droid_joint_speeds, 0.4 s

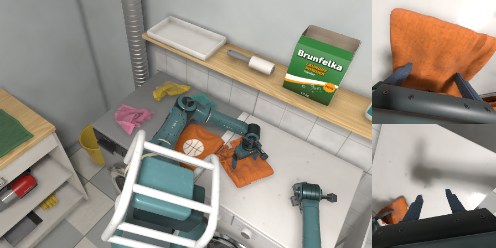R joints 78 3 -80 65 -114 74 70, 580 73 965, 30 22 -93, -11 -96 -26, 56. L joints 83 58 -103 86 -92 72 -52, 488 361 876, 0 0 -100, -99 -16 0, 105. Torso joints 430. Base. Camera 1 -293 1998, 19 64 -75, 96 -28 1

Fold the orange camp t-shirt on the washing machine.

[0.00, 0.00, 0.00, 0.00, 0.00, 0.00, 0.00, 0.49, -0.01, -0.10, 0.01, 0.00, -0.02, 0.00, 0.24, 0.05, 0.000, 0.000, 0.000, 0.000]
